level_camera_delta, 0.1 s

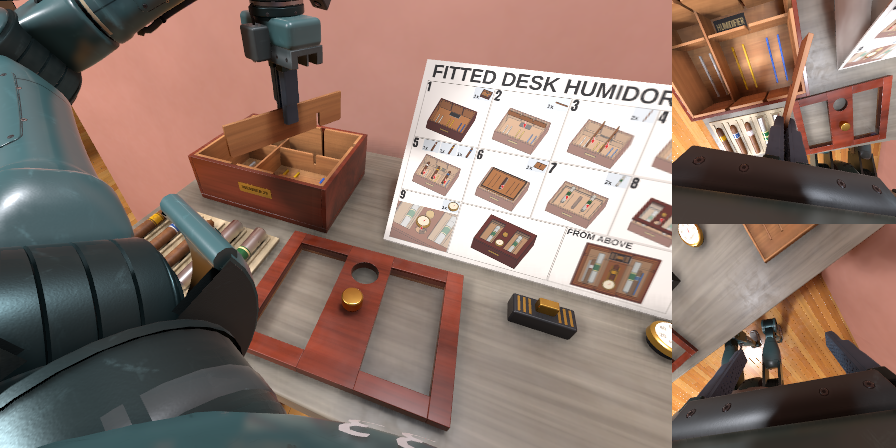R 389 168 -91, 1 100 1, 71 0 -71, 110. L -70 184 444, 0 100 -1, 65 -1 -76, 3. Base. Head 45 42. Camera 401, 0 67 74, 100 0 0

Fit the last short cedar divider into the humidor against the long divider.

R500500500 L500519549501477500497 B500500500 E500500
